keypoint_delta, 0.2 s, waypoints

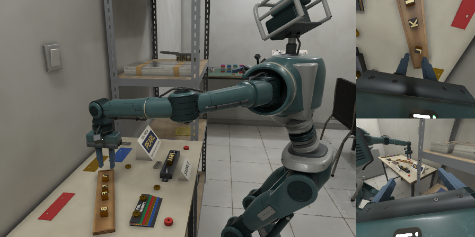R 349 248 1508, -77 7 -63, -63 -26 74, 110. L -259 459 882, 0 100 1, -98 0 18, 32. Base. Camera 534, 0 31 95, 100 1 0

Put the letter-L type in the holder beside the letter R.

R500501500 L494505497498500498499500502 B500500500
